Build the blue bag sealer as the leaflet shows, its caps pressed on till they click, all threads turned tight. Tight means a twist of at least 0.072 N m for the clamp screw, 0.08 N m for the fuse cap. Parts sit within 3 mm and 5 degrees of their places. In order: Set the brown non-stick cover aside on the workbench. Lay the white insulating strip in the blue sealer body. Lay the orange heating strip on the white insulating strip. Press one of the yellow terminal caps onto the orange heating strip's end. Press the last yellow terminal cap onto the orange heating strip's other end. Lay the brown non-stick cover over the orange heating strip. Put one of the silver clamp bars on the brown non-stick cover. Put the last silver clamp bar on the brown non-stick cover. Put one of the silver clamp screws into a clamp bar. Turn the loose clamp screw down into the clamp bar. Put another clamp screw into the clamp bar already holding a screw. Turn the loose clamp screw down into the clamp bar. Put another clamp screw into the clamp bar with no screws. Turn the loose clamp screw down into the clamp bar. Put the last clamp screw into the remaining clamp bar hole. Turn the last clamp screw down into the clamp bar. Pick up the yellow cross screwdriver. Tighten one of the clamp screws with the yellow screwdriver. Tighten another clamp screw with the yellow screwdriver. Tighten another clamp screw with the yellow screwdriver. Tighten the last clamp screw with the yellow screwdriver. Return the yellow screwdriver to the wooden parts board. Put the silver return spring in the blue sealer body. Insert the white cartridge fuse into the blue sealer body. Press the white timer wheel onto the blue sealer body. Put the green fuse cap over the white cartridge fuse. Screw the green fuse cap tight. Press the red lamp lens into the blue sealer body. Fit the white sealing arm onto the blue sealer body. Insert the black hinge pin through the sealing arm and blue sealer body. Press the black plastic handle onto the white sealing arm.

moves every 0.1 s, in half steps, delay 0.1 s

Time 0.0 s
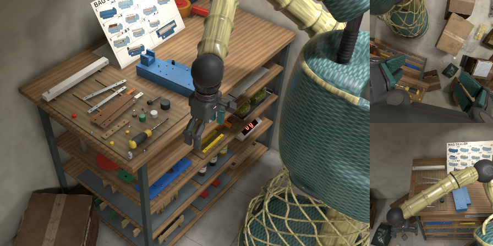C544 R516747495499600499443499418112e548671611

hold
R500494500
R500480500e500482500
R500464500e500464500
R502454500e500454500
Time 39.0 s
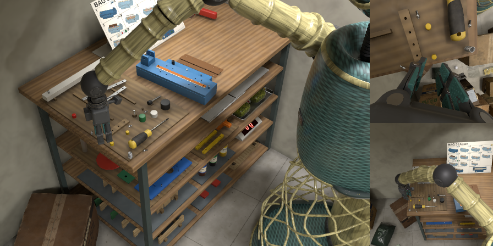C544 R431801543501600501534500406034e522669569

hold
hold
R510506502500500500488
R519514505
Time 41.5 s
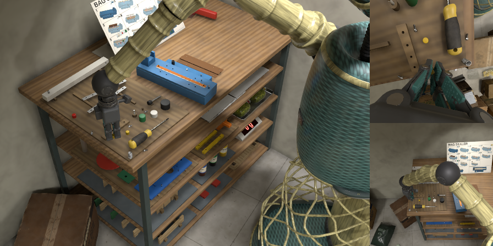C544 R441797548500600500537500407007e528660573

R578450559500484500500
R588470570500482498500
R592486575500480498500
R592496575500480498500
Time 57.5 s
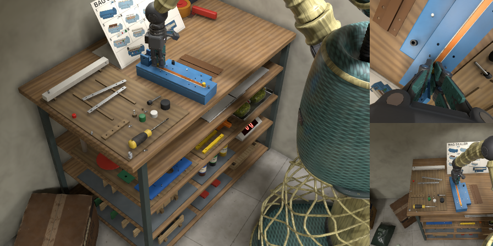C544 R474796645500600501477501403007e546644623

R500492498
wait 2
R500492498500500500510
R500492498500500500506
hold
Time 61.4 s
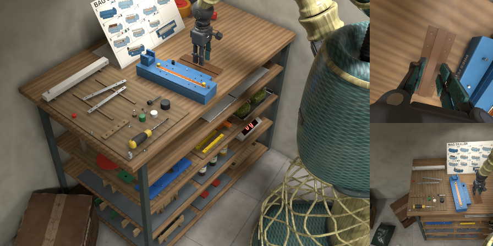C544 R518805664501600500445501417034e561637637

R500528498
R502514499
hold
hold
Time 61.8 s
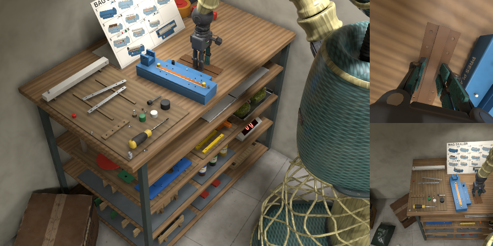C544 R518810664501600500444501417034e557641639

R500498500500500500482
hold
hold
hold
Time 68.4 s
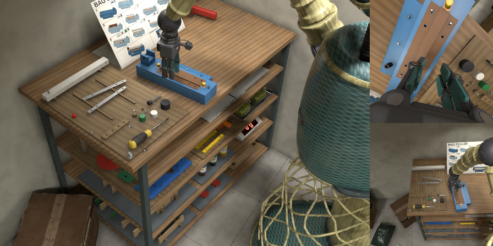C544 R484792624501600501471501404037e552635607

R385500467500432502500
R385500467500434502500
R385500465500434502500
R386500463500434502500
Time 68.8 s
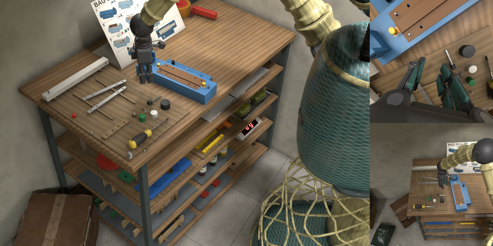C544 R460792616501600501520501402037e541645612

R387500465500434502500
R392500469500438502500
R412502473500450502500
R437508480500462502500
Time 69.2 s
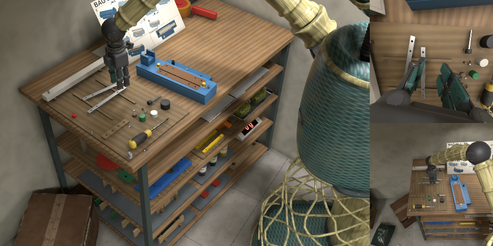C544 R436792608501600501563500422037e530659617

R466522487500478502500
R485532494500492502500
R497526497
hold
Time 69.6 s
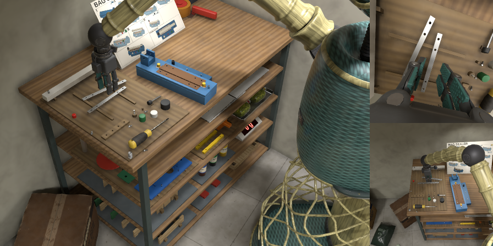C544 R427796606501600501576500435037e523667618

hold
hold
R500508500500498500489
R498518500
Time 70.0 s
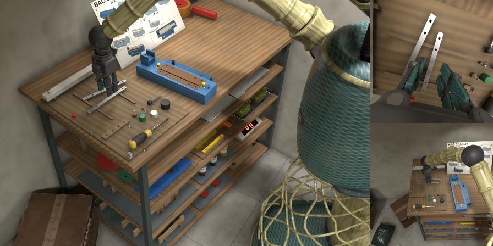C544 R427797605500600501576501435037e523667618

R499530498498500500500
R500540498
R500538498
R500528500
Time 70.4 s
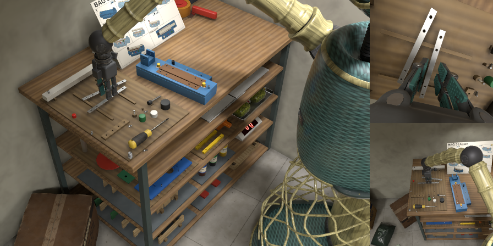C544 R427803605500600500577500436026e521671618

R500514498
R500504500
hold
R500500500500500500482
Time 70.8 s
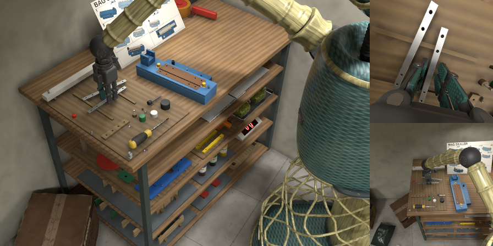C544 R426807605500600500577500436026e519673618

hold
hold
hold
hold
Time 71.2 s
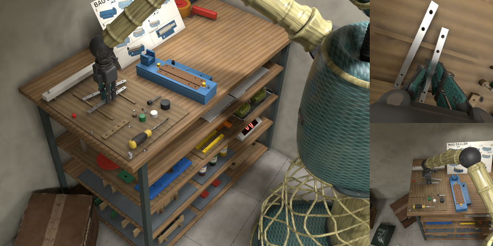C544 R426808605501600500577500436013e519674618

R500498498500500500494
hold
hold
hold
R500490500
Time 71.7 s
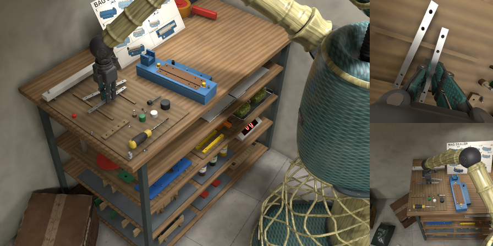C544 R426808605501600500577500436013e519673618

R502478500
R508460502500504502500
R518444502500510500500
R539428508500522500500
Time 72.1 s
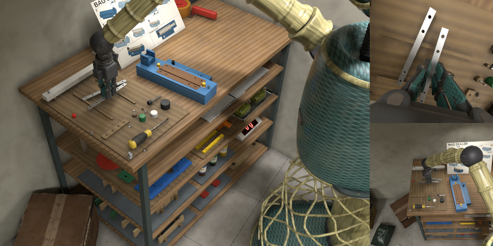C544 R427802606500600500575500434013e521670618

R563420514500536498500
R588426520500550498500
R601440524500562498500
R609462526500566498500
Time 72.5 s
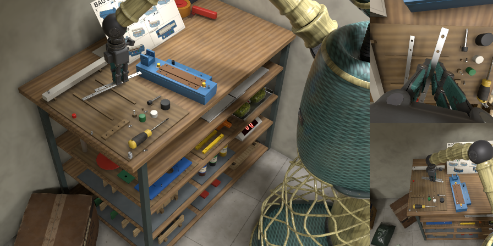C544 R442786609499600500552501415013e533654617

R611480526500568498500
R612492529500568498500
R612498529500568498500
R613500527500566498500
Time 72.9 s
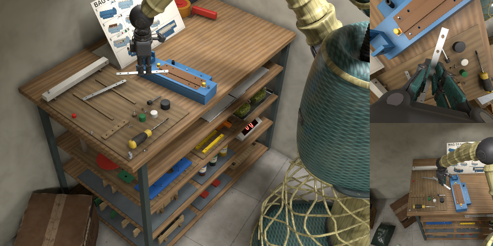C544 R465782616499600501505501400013e548639610

R611500526500566498500
R601502524500562498500
R587508522499554496500
R564530516499538496500
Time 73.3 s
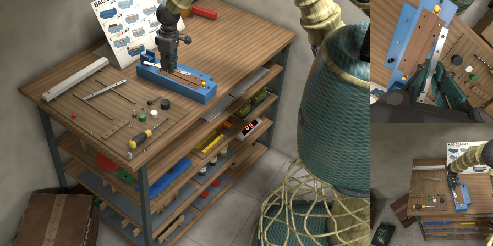C544 R488782621500600501459500409013e559630604

R541550510500524498500
R519552505500512500500
R506538501500504500500
R502520500
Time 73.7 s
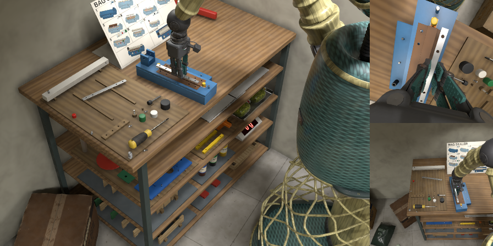C544 R495792624501600500445500416013e556632604

R502510499
hold
R500502500
hold
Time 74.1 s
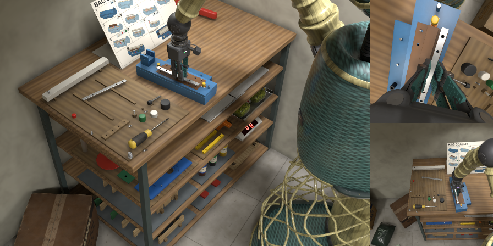C544 R496794623501600500445500416013e555633604

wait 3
R500500498
R500502498
R500504500
R500504500
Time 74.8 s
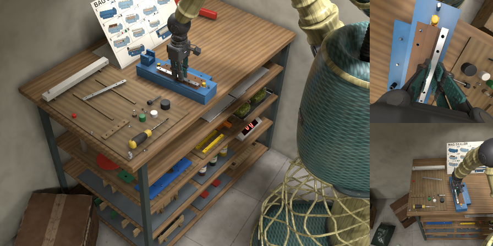C544 R496794623501600500445500416013e554633604

R500506500
R500506498
R500506498
hold
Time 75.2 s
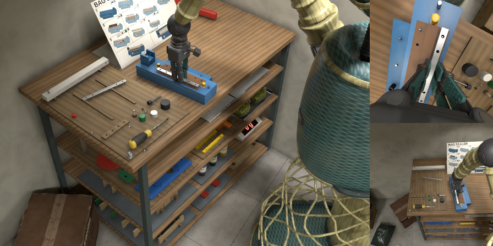C544 R496796623501600500445500416013e553634605

hold
hold
R500498500502500500511
hold
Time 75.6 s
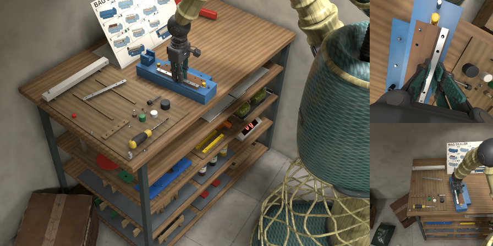C544 R496796624501600500445501416019e553634604

R500500498500500500500
hold
hold
hold
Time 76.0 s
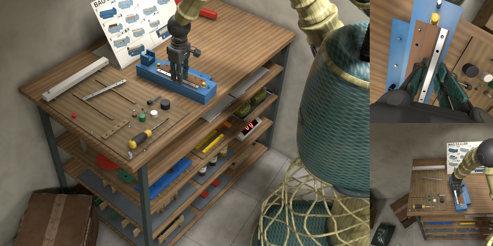C544 R496796623501600500445501416024e553634604

R498484500500500500514
R494470500500498500500
R480474499500490500500
R458490495500480500500
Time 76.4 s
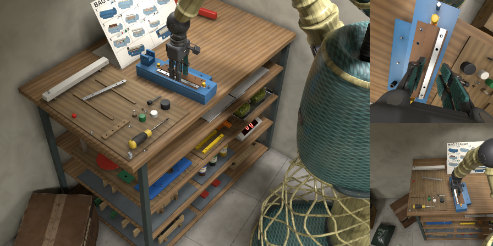C544 R495792624501600500447501415038e555633604

R425500493500466500500
R399500493500454500500
R387498492500448500500
R381500490500446500500
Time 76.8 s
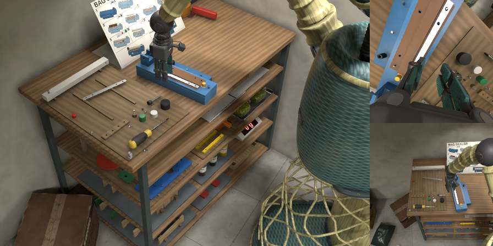C544 R477792622501600500472501404038e550637606

R378500492500444502500
R376500491500442502500
R376500491500444502500
R379500490500444502500
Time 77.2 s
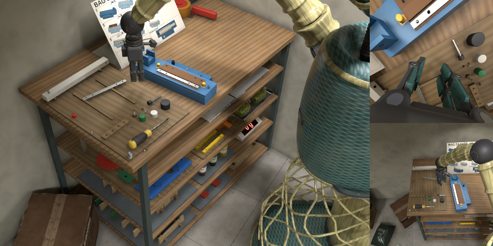C544 R451792620501600501514500401038e538648613

R381500490500444502500
R387500492499448504500
R407502493499458504500
R432506493500468502500
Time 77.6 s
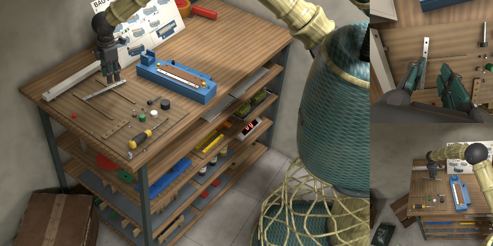C544 R426792618501600500550500414038e527663619

R462520495501482502500
R484534496500492502500
R496526499
hold
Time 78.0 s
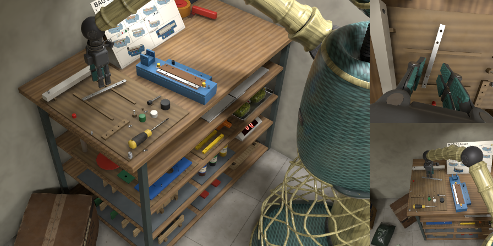C544 R419797617501600500561500420038e520673620

R500500500
hold
R500500498502500500488
R500506500
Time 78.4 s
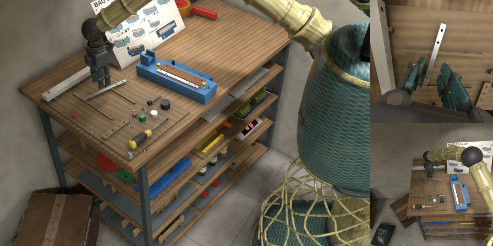C544 R419797617500600500560500420038e520673621

R500516498
R500530498
R500540500500500502500
R500540500
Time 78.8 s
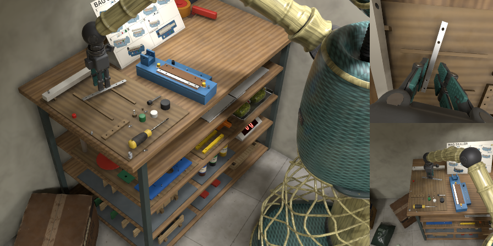C544 R419802616500600501561501420026e519675620

R500530500
R500514498
hold
hold
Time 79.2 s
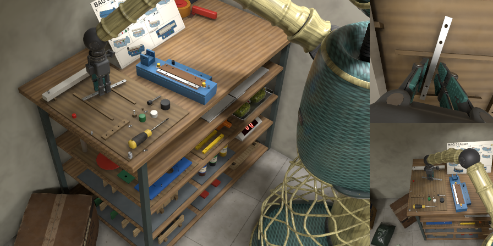C544 R419807616499600501561501420026e517678620

R500500500500500500482
hold
hold
hold
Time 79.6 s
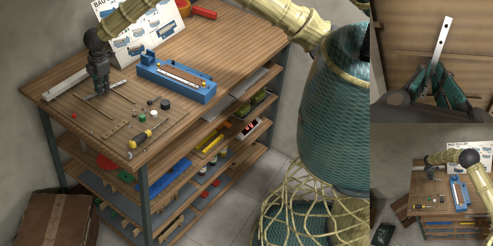C544 R419808617499600501561501420013e517679620

hold
R500498500500500500494
hold
hold
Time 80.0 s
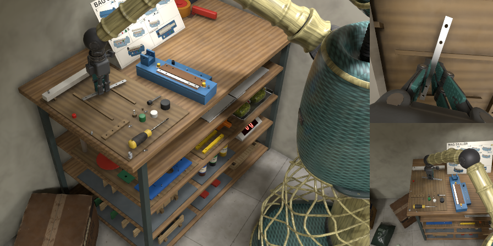C544 R419807617499600501561501420013e517679620

R502500499
R502498499
R500488498
R502476499
R510456501502504500500
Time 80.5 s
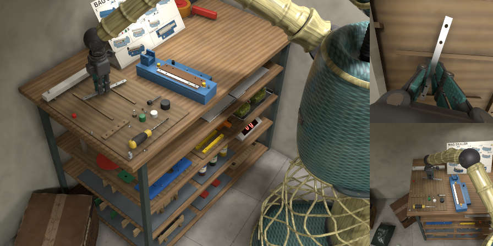C544 R419807616499600501561501420013e517678620

R524436504500510500500
R549418508500522500500
R575414515500532500500
R598426521500542498500
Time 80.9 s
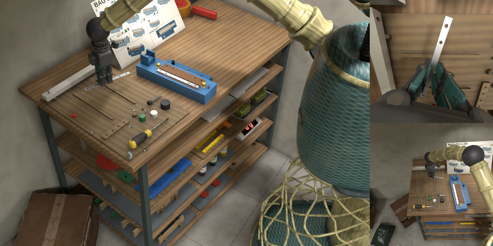C544 R424795618499600501554501416013e524667620

R614444523499550498500
R620468524499554498500
R619486526500554498500
R619496526500554498500
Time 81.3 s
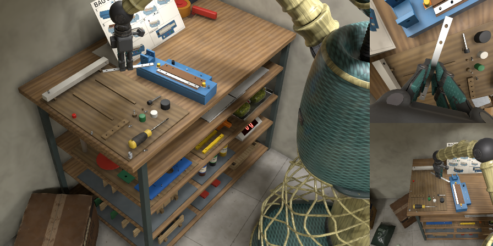C544 R450782624499600501517501401013e544644617

R620500524500554498500
R621500527500554498500
R619500526499552498500
R615500525499550498500
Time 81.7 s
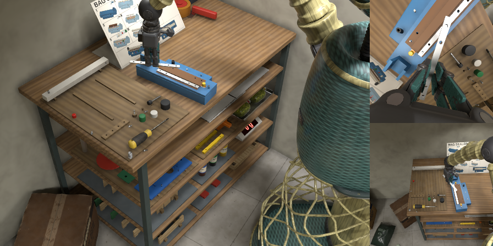C544 R472782629499600501482501402013e553635613

R606506523500548498500
R584522517500538498500
R559540513500526498500
R529552507500514498500
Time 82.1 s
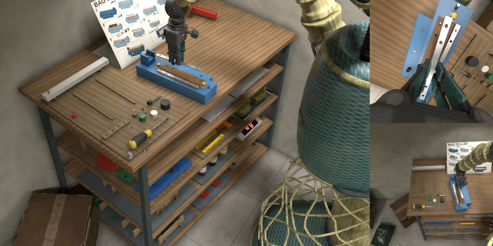C544 R494784634499600501451500413013e562629611

R512550503
R502530500
R500512498
R500502498
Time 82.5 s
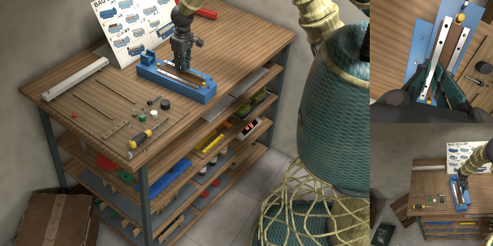C544 R498793636500600501445501416013e557632612

R500502500
R500502500500502500500
hold
hold
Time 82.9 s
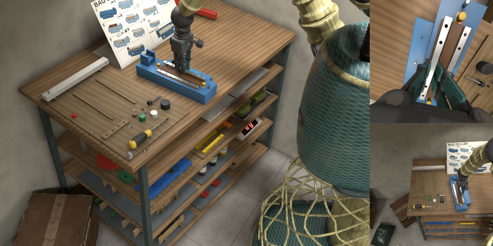C544 R498794636500600501445501417013e556633612

hold
hold
R500502500500498500500
hold
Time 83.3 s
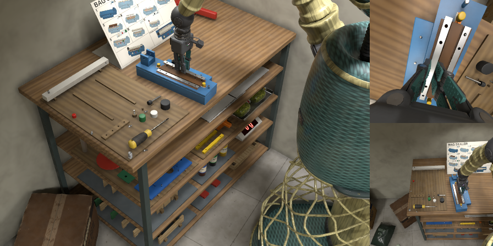C544 R498794636500600501445501417013e556633612

R500502500
R500504500
R500506498
R500506498
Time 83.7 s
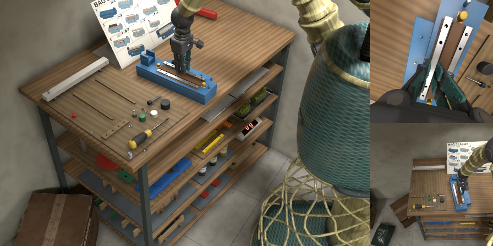C544 R498795636500600501445501416013e556633613

R500506500
hold
hold
hold
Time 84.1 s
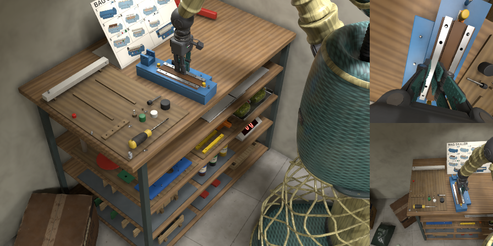C544 R498796636500600501445501416013e555634613

R500498498500500500511
hold
hold
hold
hold
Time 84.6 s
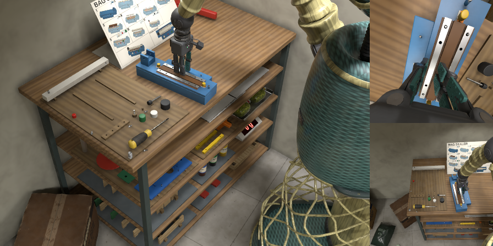C544 R498796636500600501445501416024e555634613

hold
R500484500
R497470497500502500497
R485474486500504500500
R470490474500508500500
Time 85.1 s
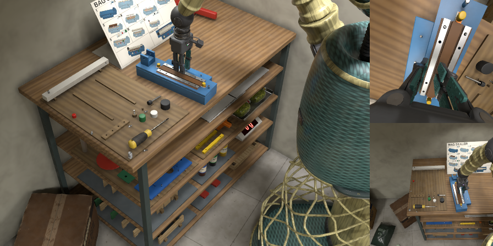C544 R498793636500600501445501417023e557632612

R446500460500516500500
R429500445500522500500
R416498433500526500500
R409498427500528500500
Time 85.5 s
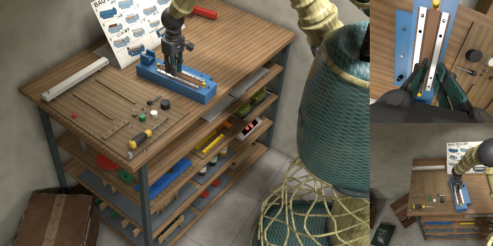C544 R487792627500600501436501423021e552635603

R407500429500528502500
R407500429500528502500
R409500429500528502500
R407500429500528502500
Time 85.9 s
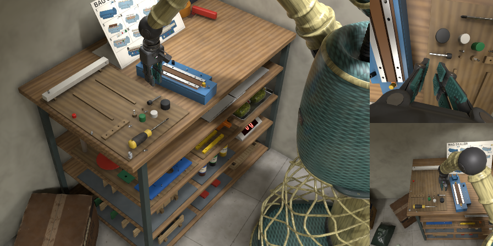C544 R468792611500600501421501438021e542642586

R407500429500528502500
R407498429500530500500
R409498429500530500500
R409500427498528501500e465554460
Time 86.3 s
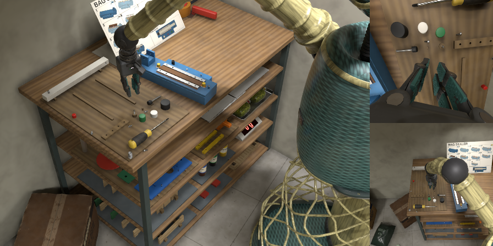C544 R446792593501600501409502459021e532656567

R409502427498528501500e464552480
R408500431500528502500e463550499
R413500435500526502500e464550497
R424502442500522502500e465550499
